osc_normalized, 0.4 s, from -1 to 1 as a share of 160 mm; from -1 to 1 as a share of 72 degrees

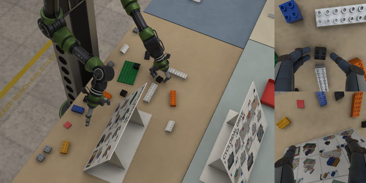R 312 -326 160, 0 0 -100, -1 100 0, 126, tips 0 -75 146, 12 74 147, -12 74 147. L 388 118 27, 0 0 -100, 100 -6 0, 52, tips 0 35 145, 12 -34 146, -12 -34 146. Base. Camera 941 -926 1536, -32 48 -82, 81 58 2

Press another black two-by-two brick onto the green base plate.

[0.000, 0.000, 0.000, 0.000, 0.000, 0.000, -1.00, 0.000, 0.000, 0.000, 0.000, 0.000, 0.000, 0.000, 0.000, 0.000, 0.001, -0.007, -0.005, 0.000, 0.000, 0.000, 0.18, 0.000, 0.000, 0.000, 0.000, 0.000, 0.000, 0.000, 0.000, 0.000, 0.000, 0.000, 0.000]
